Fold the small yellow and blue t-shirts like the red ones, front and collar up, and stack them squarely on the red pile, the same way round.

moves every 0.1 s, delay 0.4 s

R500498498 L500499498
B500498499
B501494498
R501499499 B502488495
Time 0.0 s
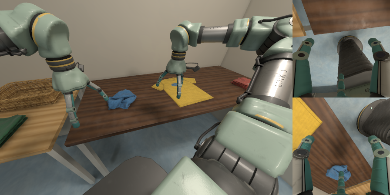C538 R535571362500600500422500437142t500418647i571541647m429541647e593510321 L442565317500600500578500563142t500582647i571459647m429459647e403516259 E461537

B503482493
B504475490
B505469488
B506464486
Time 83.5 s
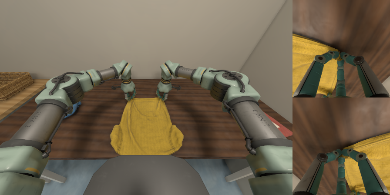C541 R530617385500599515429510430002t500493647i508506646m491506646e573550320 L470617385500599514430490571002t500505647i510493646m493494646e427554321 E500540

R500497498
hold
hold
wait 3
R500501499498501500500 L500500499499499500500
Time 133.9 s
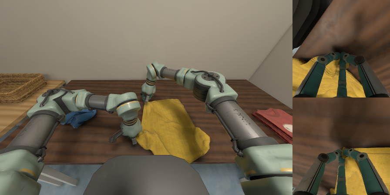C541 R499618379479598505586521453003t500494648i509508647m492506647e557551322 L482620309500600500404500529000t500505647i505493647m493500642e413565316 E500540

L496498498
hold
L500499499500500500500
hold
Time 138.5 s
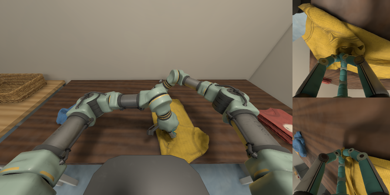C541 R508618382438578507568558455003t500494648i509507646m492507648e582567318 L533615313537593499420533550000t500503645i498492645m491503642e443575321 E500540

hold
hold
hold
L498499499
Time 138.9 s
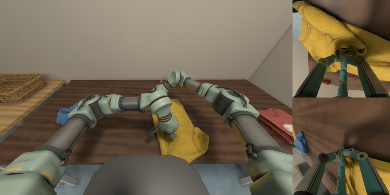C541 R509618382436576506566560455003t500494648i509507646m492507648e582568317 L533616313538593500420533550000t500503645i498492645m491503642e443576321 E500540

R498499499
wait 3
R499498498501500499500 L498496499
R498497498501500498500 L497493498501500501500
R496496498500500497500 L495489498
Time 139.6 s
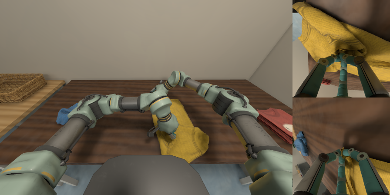C541 R508618383436576506566560455003t500494648i509507646m492507648e582568317 L533616313538593499420533550000t500503645i498492645m491503642e443576320 E500540

R494495498500500497500 L493486498500500502500
R493495498500500496500 L489485499
R492495498500500496500 L487486499500500502500
R492496498500500496500 L485487498500500502500
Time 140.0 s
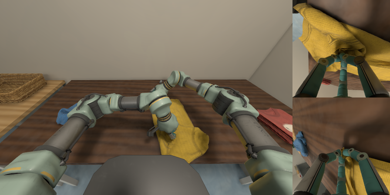C541 R508618382437577507567559455003t500494648i509507646m492507648e581567318 L532615313537593500420532550000t500503645i498492645m491503642e443575321 E500540

R492497498500500496500 L484488497500500503500
R493498498500501495500 L483489497500500503500
R493498498500500495500 L482491497500500504500
R493498497500500496500 L482492497500500504500
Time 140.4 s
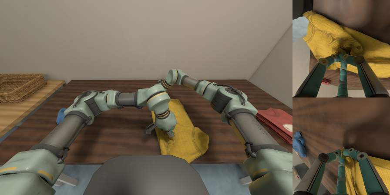C541 R506617382441580506570555455003t500494648i509507646m492507648e579565319 L528611313535594500419530550000t500503645i498492645m491503642e441571321 E500540

R493498498500500496500 L482493497
R494498498501500496500 L482494497500500503500
R494498498 L482494497500500503500
R495499498500500497500 L483495497
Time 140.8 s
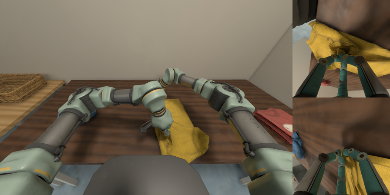C541 R504617382445583506573552455003t500494648i509507646m492507648e576563320 L522608312531595500418527550000t500503645i498492645m491503642e437567322 E500540

R495499498 L485496498500500502500
R496499498500501498500 L489497498
L492498498500500501500
R499498498500500499500 L495498498500500501500
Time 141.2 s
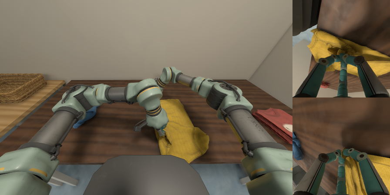C541 R502617382448585507575549455003t500494648i509507646m492507648e574561320 L516606311528596500417524550000t500503645i498492645m491503642e433565322 E500540

hold
hold
hold
hold
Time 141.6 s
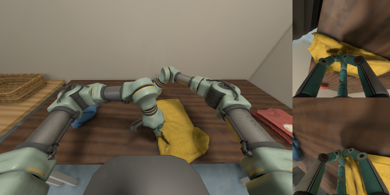C541 R501617382450586507575547454003t500494648i509507646m492507648e572561321 L513606311527596500417523550000t500503645i498492645m491503642e430564321 E500540

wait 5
R499499498500500499500 L496499499500500501500
R498499498 L492499498
R497499498501500497500 L487499498500499503500
R496499498501500497500 L484499497500499504500
R495498497500500496500 L481499496500499505500
R495499497500501496500 L479499496500499505500
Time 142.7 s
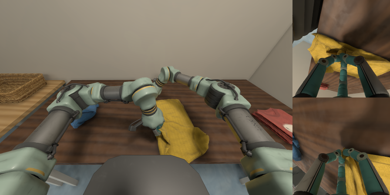C541 R501617382450587506576547455003t500494648i509507646m492507648e572561321 L512605311526597500416522550000t500503645i498492645m491503642e430563321 E500540

R495499497500501495500 L477500496500498505500
R495500497500500495500 L477500496500498505500
R495499497500500495500 L477500496500498505500
R495499497500500495500 L478501495500499505500
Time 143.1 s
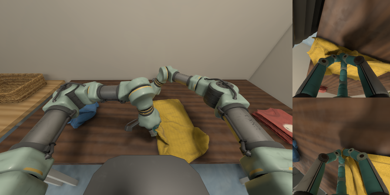C541 R500617381454588507577544455003t500494648i509507646m492507648e570559321 L507606310521598500415519549000t500503645i498492645m491503642e426561321 E500540

R495499496500500495500 L478504496499499505500
R495500496500500496500 L479506495499499505500
R496501497499500496500 L479508496500498504500
R496501497499500496500 L481510496500498504500
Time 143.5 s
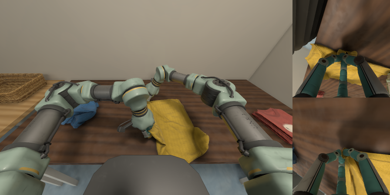C541 R498618381459591507580539454003t500494648i509507646m492507648e566557322 L499606309515599500413513547000t500503645i498492645m491503641e421560319 E500540

R496500497499500495500 L481511496500498504500
R496500497500500495500 L482512496500499504500
R496500497500500496500 L482513496500499504500
R497500497500500496500 L483513496500499504500
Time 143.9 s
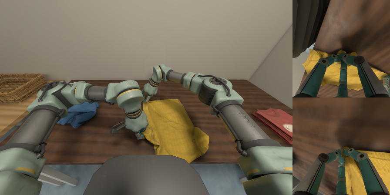C541 R497618380464593506582535454003t500494648i509508647m492507648e563556322 L491608308510599500412509546000t500503645i498492645m491503641e416560318 E500540

R498501498 L485512496500498504500
R499501498500500497500 L488511497500498504500
L492509498500499504500
R499500498500500498500 L495506498
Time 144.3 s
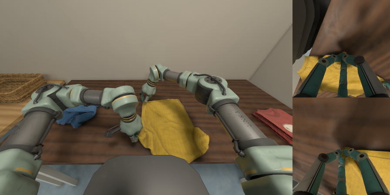C541 R495619380469595505583530454003t500494648i509508647m492507647e559555322 L485613307506600500411505544000t500503645i498492645m491503641e412561316 E500540

L498503499
Lt500472478
hold
hold
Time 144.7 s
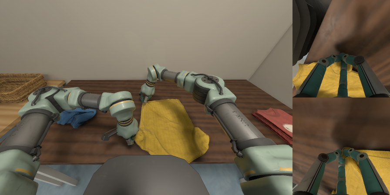C541 R495620380472596505584528454003t500494648i509508647m492507647e557555323 L480617306501600500410501543000t500502645i498492645m491503641e411562316 E500540

hold
hold
R502498498
L502499499
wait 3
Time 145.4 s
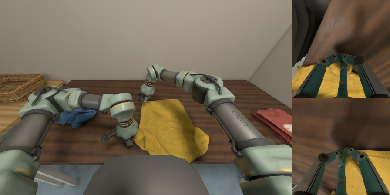C541 R495620380472596505584527454003t500494648i509508647m492506647e557555323 L480618306501600500410501543000t500503645i498492645m491503641e411563316 E500540

hold
R501498499 L502496499
R502497499500500501500 L504493499500500498500
R502497499500500502500 L509490500500501497500
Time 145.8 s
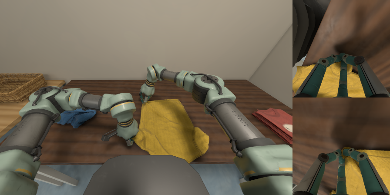C541 R495619379472596505584527454003t500494648i509508647m492506647e557554323 L480618306501600500410501543000t500503645i498492645m491503641e411563316 E500540

R503496499500500503500 L513489500500501496500
R503496499500500504500 L518489500500502496500
R504496499501500504500 L520490501501502495500
R504496499501500504500 L522491501501502494500
R504496499501500505500 L522492501500501494500
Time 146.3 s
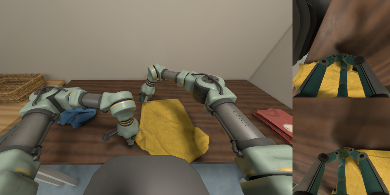C541 R495619380471595505584528454003t500494648i509508647m492507647e558555323 L483616307503600500410503543000t500503645i498492645m491503641e412562316 E500540

R504496499501500505500 L522494501500501494500
R504497500501500505500 L522495501500501494500
R505497500501500504500 L523496501501502494500
R504498500501500505500 L523497501501502495500
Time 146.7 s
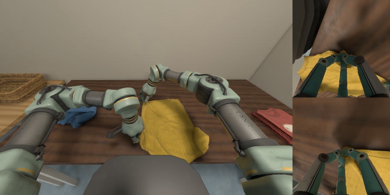C541 R496618380466594506582533454003t500494648i509508647m492507647e562555322 L490613307510600500411509545000t500503645i498492645m491503641e416563318 E500540

R504498499500500505500 L523498501500502495500
R505498500500500505500 L523498501500501494500
R505498500500500504500 L523499501500501494500
R506498500500500504500 L522499500501501494500
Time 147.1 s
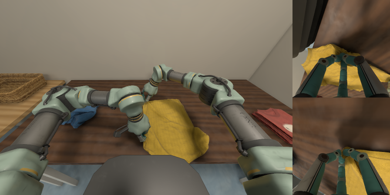C541 R497617380461592507580538454003t500494648i509508646m492507648e566557322 L498612308516599500413514547000t500503645i498492645m490503641e421564319 E500540

R506498500500500504500 L522500500501501494500
R506499500500500504500 L522500500501501494500
R505499499500500504500 L520500501500501495500
R504499499500500503500 L518499500500502495500
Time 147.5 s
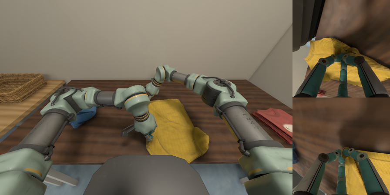C541 R499617381456589507578542454003t500494648i509507646m492507648e569558321 L506612309523597500415520548000t500503645i498492645m490503641e425567320 E500540

R503498499500500503500 L513499500
R502498499 L509500499501501497500
L505500499
hold
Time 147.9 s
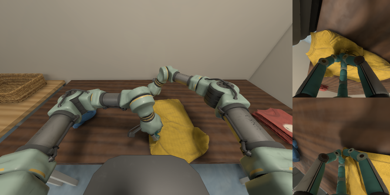C541 R501617381452587507576545454003t500494648i509507646m492507648e571560321 L512612309528596500417525549000t500503645i498492645m490503641e428570320 E500540

L500499499500500500500
hold
hold
hold
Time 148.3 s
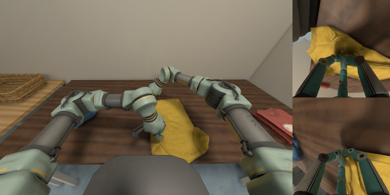C541 R501617381450586506575547454003t500494648i509507646m492507648e573561321 L516612309531595500418527550000t500503645i498492645m490503641e430571320 E500540

hold
hold
hold
R499499499
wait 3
R501498498501500501500 L501499499
R502498499501500502500 L504500499500500501500
R505499499500500504500 L507501500500500502500
R506500500500500505500 L509501500500500503500
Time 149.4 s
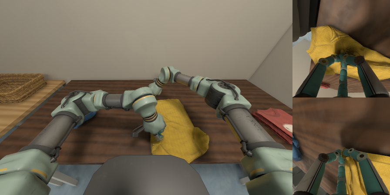C541 R501617382450586506576547454003t500494648i509507646m492507648e572561321 L516612309531595500418527550000t500503645i498492645m490503641e430571320 E500540

R508500500500500507500 L511502500500500503500
R507501500500500507500 L512504500500500504500
R508501499500500507500 L511506500500500505500
R507501499500500507500 L510507500501500506500
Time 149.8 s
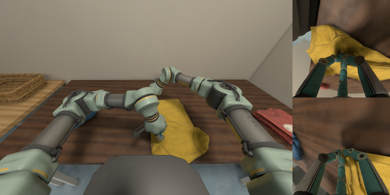C541 R502617382447585507574550454003t500494648i509507646m492507648e575562320 L517613310529596500417525550000t500503645i498492645m490503641e433571321 E500540

R506502499501500506500 L508507500501500506500
R504501499501499505500 L506507500500500506500
R503502499 L504506499500500504500
R502501499500500502500 L502504499500500503500
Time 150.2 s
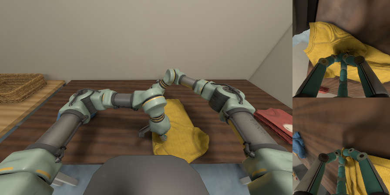C541 R505618382440580507569556454003t500494648i509507646m492507648e579566319 L521615310524597500416521550000t500503645i498492645m490503641e440569322 E500540

hold
R500499498500500501500
R499498498
hold
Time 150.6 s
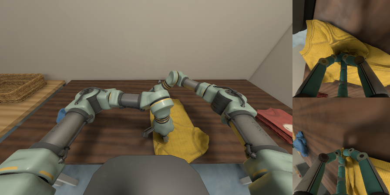C541 R506619382436577507567559455003t500494648i509507646m492507648e580568318 L523617310518598500415516550000t500503645i498492645m490504641e444568322 E500540

hold
hold
L500499499i471525465m531511475
L501499499t500485487i481518478m521505485
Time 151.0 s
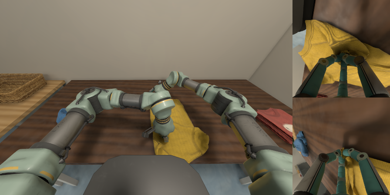C541 R506619382436576506566560455003t500494648i509507646m492507648e581568318 L523618310517598500415515550000t500503645i498492645m490504641e445568322 E500540

L502499499500500501500t500510498i507504496m500493500
L502499499t500526501i528492501m482483505
L502498499i532489503m477480507
Lt500521503i526489504m482483505
L502498499500500501500t500510501i512495501m492492501
Li503499500
L502499499
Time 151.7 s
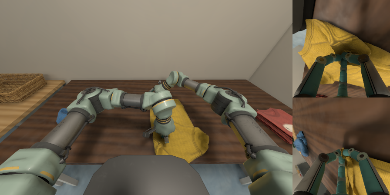C541 R506619382436576506566560455003t500494648i509507646m492507648e580568318 L524618310517599500415514550019t500519645i512490644m483494644e446568322 E500540

L502499499
L502499499500500501500
L502498499m501500500
L502498499
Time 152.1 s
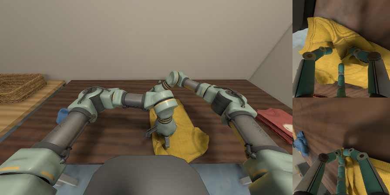C541 R506619382436576506566560455003t500494648i509507646m492507648e580568318 L524617310516599500415514550052t500533647i530483647m470483646e447567322 E500540

L502498499501500501500
L501493499501503501500
L499486499501506502500
L497476501501510502500
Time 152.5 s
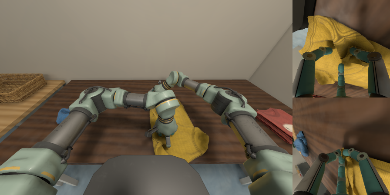C541 R506619382436576506566560455003t500494648i509507646m492507648e580568318 L525617310515599499414513550052t500534647i530483647m470483646e449567322 E500540

L494469502502513502500
L491468503502516503500
L486471503501517503500
L478476504501518504500
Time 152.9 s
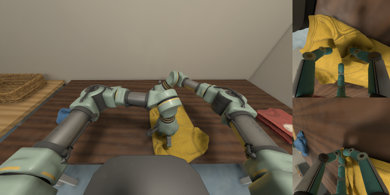C541 R506619382436576506566560455003t500494648i509507646m492507648e580568318 L526615310513599500417511554052t500534647i530483647m471483646e450563322 E500540

L469479504501518504500
L462482505501517503500
L458484505500515503500
L456486505500513503500
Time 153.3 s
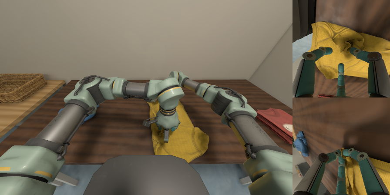C541 R506619382436576506566560455003t500494648i509507646m492507648e580568318 L522605311510600500428507569052t500534647i530483647m471483646e447552323 E500540

L456487505501512503500
L456487505501511502500
L457487505501511502500
L457488505500510502500
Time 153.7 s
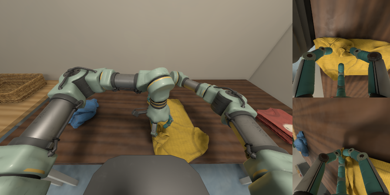C541 R506619382436576506566560455003t500494648i509507646m492507648e581568318 L510599313506600499443504582052t500534647i530483647m471483646e436545322 E500540

L457488505500510502500
L461490505500509502500
L466491504500507502500
L474493502500506502500
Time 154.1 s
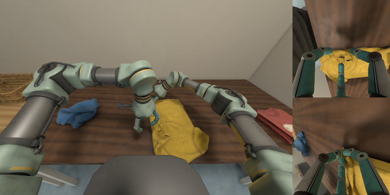C541 R506619382436576506566560455003t500494648i509507646m492507648e581568318 L495595316503600500454502589052t500534647i530483647m471483646e422541318 E500540

L482494501
L490496501
hold
hold
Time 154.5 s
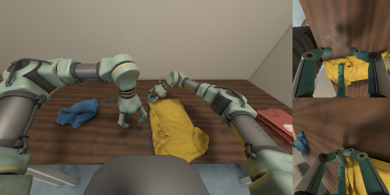C541 R506619382436576506567560455003t500494648i509507646m492507648e581568318 L482592318501600499463501593052t500534647i530483647m471483646e411537314 E500540

L500499499
hold
hold
R501498498501500502500
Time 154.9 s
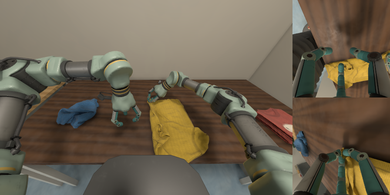C541 R506619382436576506567560455003t500494648i509507646m492507648e581568318 L478591318500600500466501594052t500534647i530483647m471483646e408536312 E500540

R502498498502499504500
R504498497503497507500
R504498497504496510500
R505497497505496512500
R505497497505496513500
R505497497505496512500
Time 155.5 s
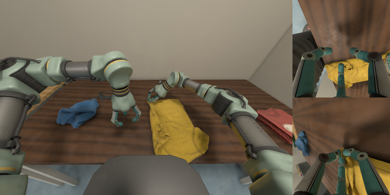C541 R506618382433574507565563457003t500494648i509507646m492507648e582570317 L478591318500600500466500594052t500534647i530483647m471483646e408536313 E500540

R505497497504496511500
R503497497503496509500
R502497497502497506500
R501498498
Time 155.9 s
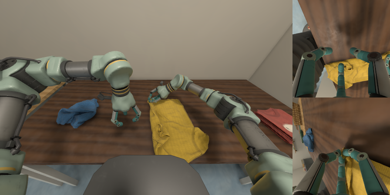C541 R508618381423563507557574464003t500494648i509507646m492507648e586576314 L478591318500600500466500594052t500534647i530483647m471483646e408536313 E500540

R500498498501500502500
hold
hold
R500499499
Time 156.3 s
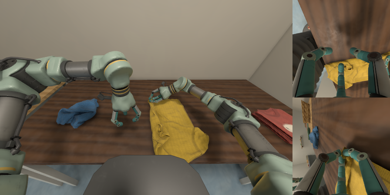C541 R509617381417556506552579468003t500494648i509508646m492507648e587579313 L478591318500600500465500594052t500534647i530483647m471483646e408536312 E500540

R500499499
hold
hold
R501497498t500533474i465477466m537477462
R502496498t500521484i474483479m527482476
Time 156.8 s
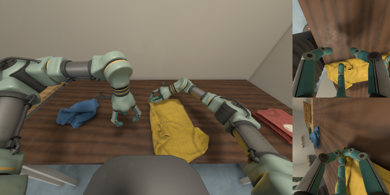C541 R509617381417555506551580469003t500494648i509508646m492507648e588579313 L478591318500600500465500594052t500534647i530483647m471483646e408536313 E500540

R503495499t500499495i495495494m505495493
Rt500485499i509503500m490504499
R502496499t500485500i511505501m489506500
R503496498500500499500t500485501i512506502m488508501
R507495498t500495500i505503501m494503501
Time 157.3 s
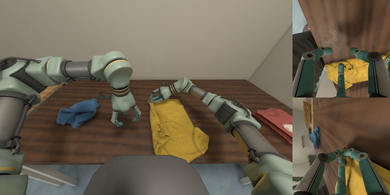C541 R509616381417555506551580469004t500492647i509506646m491505647e588579313 L478591318500600500465500594052t500534647i530483647m471483646e408536313 E500540

R512495498500500498500m499501500
R518495497500500497500t500502500i499500500
R523494496500500496500
R524492496497503494500
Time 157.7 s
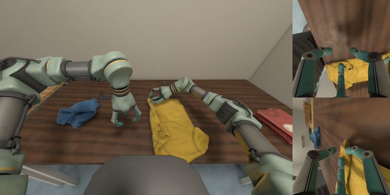C541 R510616381417556506551580469031t500476646i520511646m480511646e589578313 L478591318500600500465500594052t500534647i530483647m471483646e408536312 E500540

R523489495494506490500
R523486494491509487500
R523483492490510486500
R525481491490510486500
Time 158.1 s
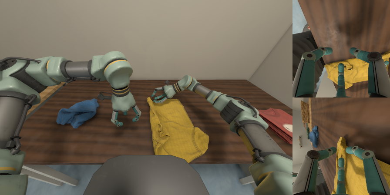C541 R518614380420559507555577467029t500478646i519511646m481511646e593575312 L478591318500600500466500594052t500534647i530483647m471483646e408536312 E500540

R525481490490510487500
R523482490491511487500
R520484491491512487500
R517486491492513487500
